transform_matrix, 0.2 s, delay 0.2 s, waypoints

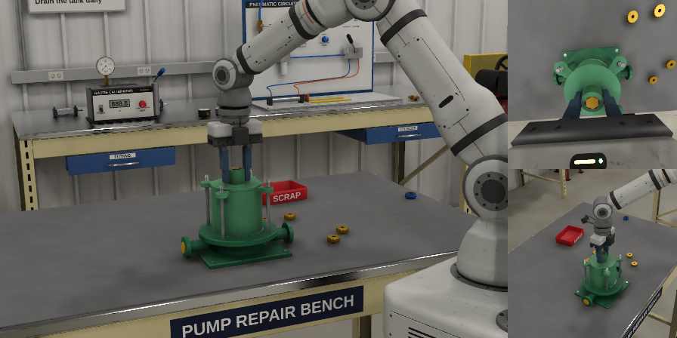R 629 122 173, 0 0 -100, -33 -95 0, 38. Camera -557 1069 544, 74 -63 -23, -65 -76 -2
matrix: 0.945 -0.327 0.001 0.629 -0.327 -0.945 0.000 0.122 0.001 0.000 -1.000 0.173; gripper: 0.038

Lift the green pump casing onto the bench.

matrix: 0.946 -0.326 -0.001 0.629 -0.326 -0.946 -0.002 0.122 0.000 0.002 -1.000 0.193; gripper: 0.026
